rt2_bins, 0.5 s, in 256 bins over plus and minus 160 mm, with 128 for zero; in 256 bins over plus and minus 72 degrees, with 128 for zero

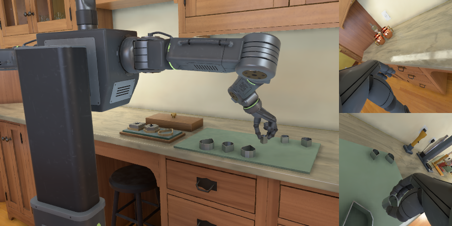R 359 -504 88, 0 0 -100, 54 -84 0, 18, tips 12 24 104, 20 56 105, 5 54 104, -8 33 49, -18 33 44. L 268 540 201, 0 0 -100, -71 -70 0, 81, tips 13 10 103, 18 -89 104, 3 -90 105, -11 -90 102, -24 -88 86. Base. Camera -660 -617 403, 88 42 -22, 43 -90 -3

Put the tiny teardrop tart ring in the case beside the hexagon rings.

0 144 199 128 128 128 188 246 128 130 127 128 126 128 129 127 128 128 129 127 128 128 128 128 128 128 128 128 128 0 128 128 128 128 128 128 128 128 128 128 128 128 128 128 128 128 128 128
